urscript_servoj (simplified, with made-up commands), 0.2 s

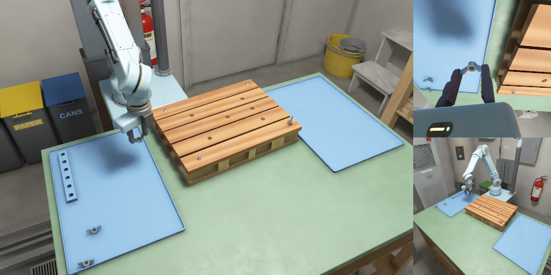R joints 34 20 33 115 -30 57 -28, 479 -53 128, 0 -1 -100, -36 93 0, 38. Torso joints 487. Base. Camera 1234 -187 821, -66 30 -69, 41 91 0
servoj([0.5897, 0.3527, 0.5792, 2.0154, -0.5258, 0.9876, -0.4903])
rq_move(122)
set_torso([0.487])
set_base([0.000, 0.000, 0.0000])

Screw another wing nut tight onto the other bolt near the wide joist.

servoj([0.5336, 0.3121, 0.6343, 2.0867, -0.5124, 0.9542, -0.5105])
rq_move(154)
